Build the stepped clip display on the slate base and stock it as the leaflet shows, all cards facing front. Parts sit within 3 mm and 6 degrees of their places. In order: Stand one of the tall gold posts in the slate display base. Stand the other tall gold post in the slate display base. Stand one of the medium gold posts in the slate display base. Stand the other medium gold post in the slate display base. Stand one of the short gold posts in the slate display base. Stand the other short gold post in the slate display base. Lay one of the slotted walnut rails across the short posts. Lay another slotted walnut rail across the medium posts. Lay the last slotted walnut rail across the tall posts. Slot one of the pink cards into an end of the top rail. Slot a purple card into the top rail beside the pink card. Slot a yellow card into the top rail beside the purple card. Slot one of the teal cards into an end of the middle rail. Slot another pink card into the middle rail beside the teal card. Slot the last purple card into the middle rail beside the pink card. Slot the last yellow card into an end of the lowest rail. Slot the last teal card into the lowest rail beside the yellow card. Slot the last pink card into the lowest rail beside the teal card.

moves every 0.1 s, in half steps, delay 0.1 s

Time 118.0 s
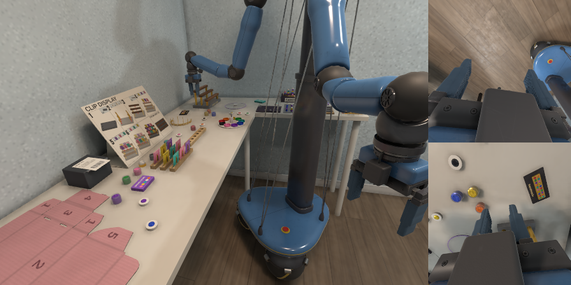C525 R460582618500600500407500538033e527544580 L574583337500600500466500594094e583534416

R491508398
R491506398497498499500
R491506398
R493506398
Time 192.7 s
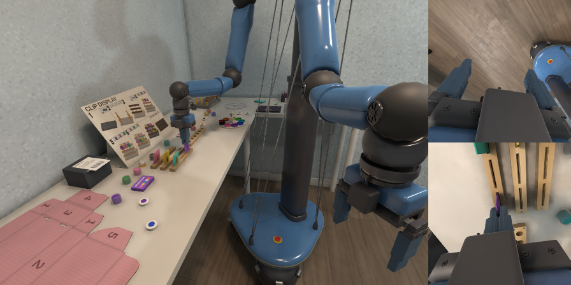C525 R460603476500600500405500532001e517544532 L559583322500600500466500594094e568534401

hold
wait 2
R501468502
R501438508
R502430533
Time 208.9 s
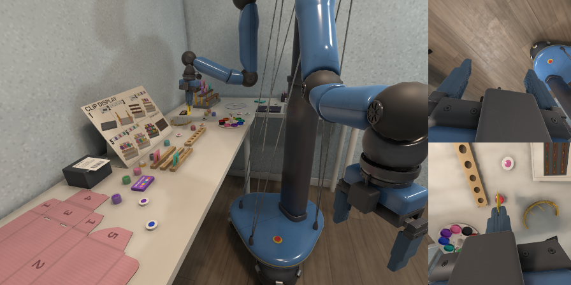C525 R460578545489599498407490535001e540548551 L559583322500600500466500594094e568534401

R523500605506500500500
R523500605506502500500
R521500605506502498500
R521502605506502498500
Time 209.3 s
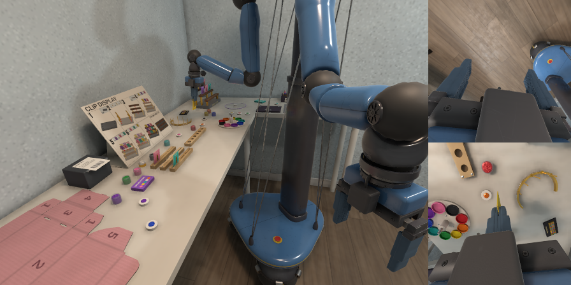C525 R465578568489599501407490536001e544548549 L559583322500600500466500594094e568534401

R521502605506502498500
R521500605506502498500
R524500607506500498500
R524500607506500498500
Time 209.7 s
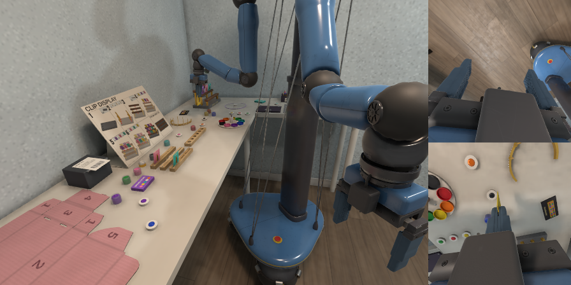C525 R470578591491599504407490536001e539548549 L559583322500600500466500594094e568534401

R521500605505502496500
R521500605505502496500
R523500605
R522498607504502499500
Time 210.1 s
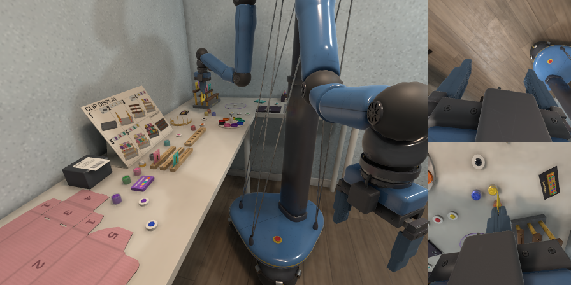C525 R475578614493599507407491537001e532548555 L559583322500600500466500594094e568534401

R522498607503502497500
R523500605498502494500
R524500602493502492500
R524500602490500491500
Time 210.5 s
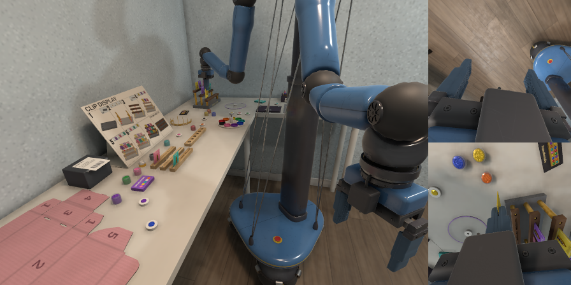C525 R480578637495600506408494538001e525546568 L559583322500600500466500594094e568534401

R524500600491500493500
R524502602494502496500
R523504603499502498500
R522506601
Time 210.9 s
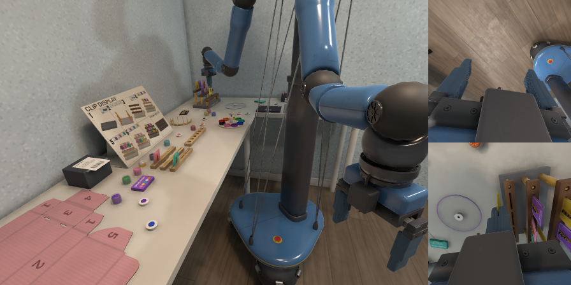C525 R485579659500600499408500539001e519539587 L559583322500600500466500594094e568534401

R522510601
R521512599
R519512593503502501500
R514516570
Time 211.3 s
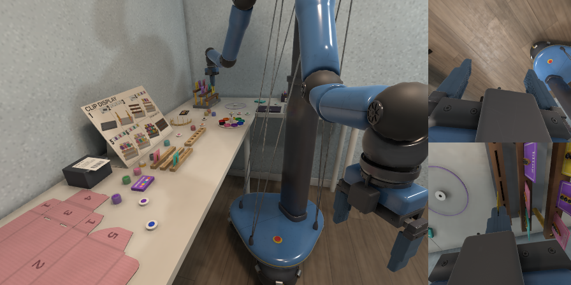C525 R490581681500600499408500539001e517529604 L559583322500600500466500594094e568534401

R508518542
R503512518502500499500
hold
hold
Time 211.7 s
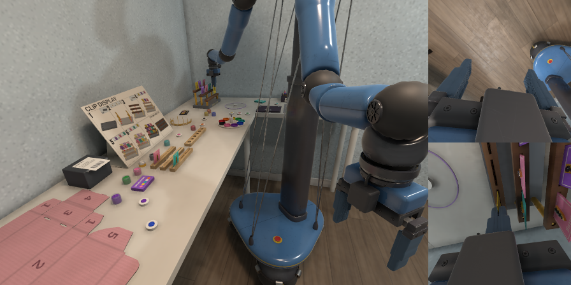C525 R492584689500600500408500540001e516521613 L559583322500600500466500594094e568534401

hold
hold
hold
R500504500
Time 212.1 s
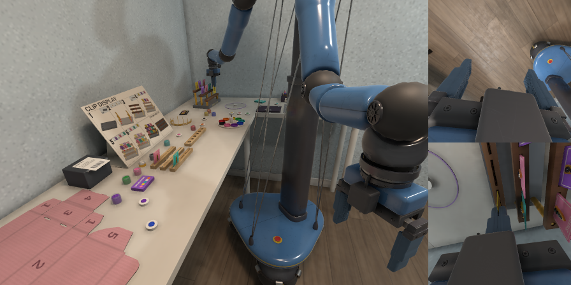C525 R492584689500600500408500540001e516521613 L559583322500600500466500594094e568534401

R500508500
R500510500
R500510500
R500510500
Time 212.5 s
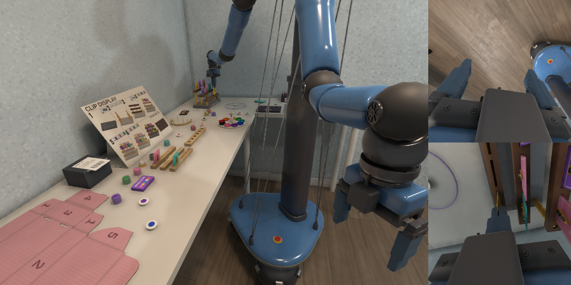C525 R492586689500600500408500540001e516521613 L559583322500600500466500594094e568534401

R500510500
R500510500
R501510502
R501508502500500500510
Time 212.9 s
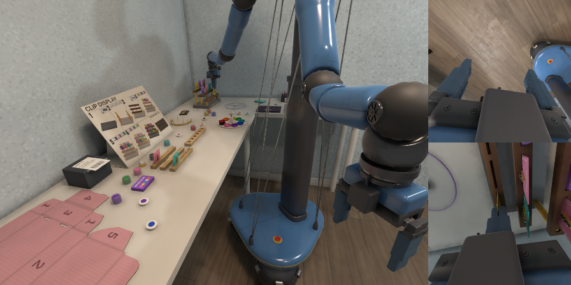C525 R492589689500600500408500540001e516521613 L559583322500600500466500594094e568534401

R500504500500500500507
hold
hold
hold
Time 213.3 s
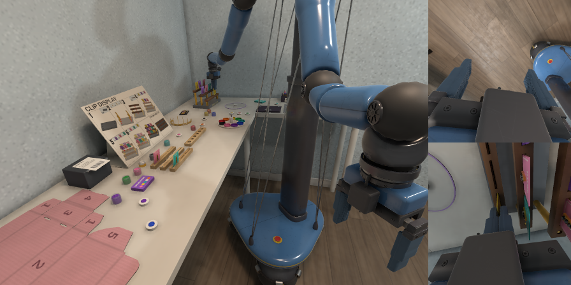C525 R492589689500600500408500540005e516520614 L559583322500600500466500594094e568534401

hold
hold
hold
hold
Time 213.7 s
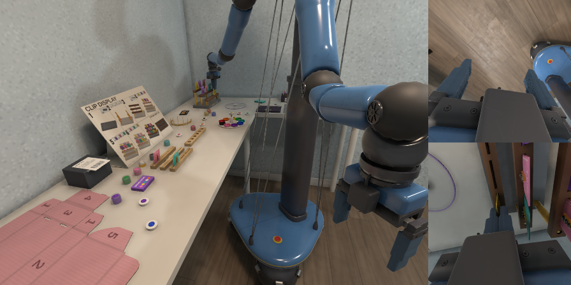C525 R492589689500600500408500540005e516520614 L559583322500600500466500594094e568534401

R496500501
R491500504
R491498504
R494500502
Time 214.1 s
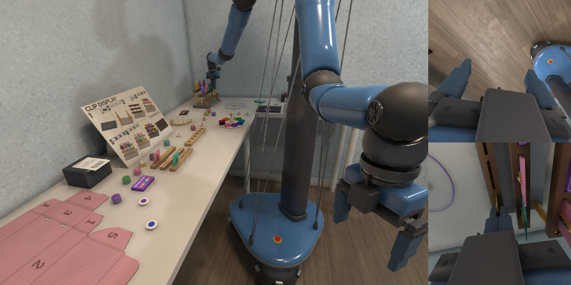C525 R491589690500600500408500540005e515520614 L559583322500600500466500594094e568534401

hold
hold
R504498499
R507500497
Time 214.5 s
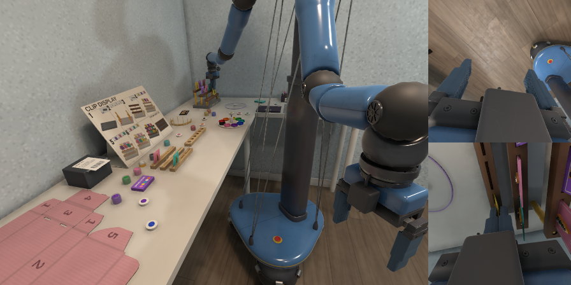C525 R490589690500600500408500540005e515519615 L559583322500600500466500594094e568534401

R509500496
R507500497
R506500498
hold
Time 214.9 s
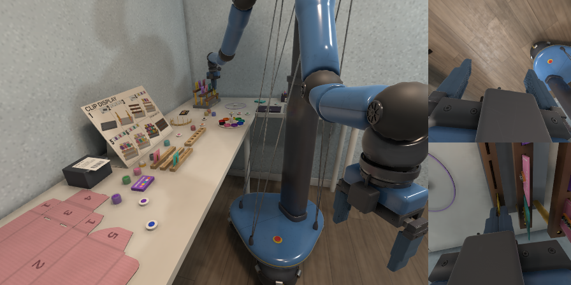C525 R492589689500600500408500540005e516520614 L559583322500600500466500594094e568534401

R502498499
R502494499500500500515
R500470496
R498446484
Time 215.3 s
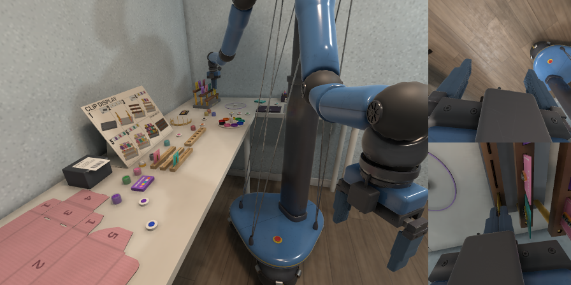C525 R492588689500600500408500540005e516521613 L559583322500600500466500594094e568534401

R491460448
R484486410500500500516
R480502392
R480506392498498501500
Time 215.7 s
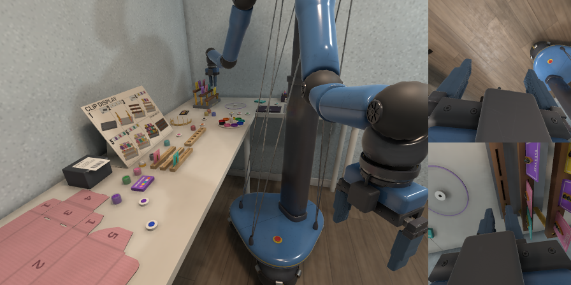C525 R490581675500600501408499540021e517530603 L559583322500600500466500594094e568534401

R482508393
R482508393497498499500
R482508391
R480508392
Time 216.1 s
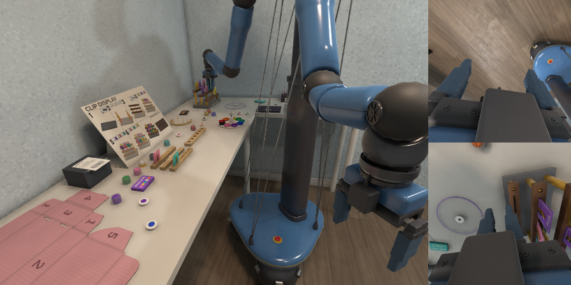C525 R486582652500600501408500539021e520541584 L559583322500600500466500594094e568534401

R480508394
R482508393500498500500
R482508391
R480508394498498501500
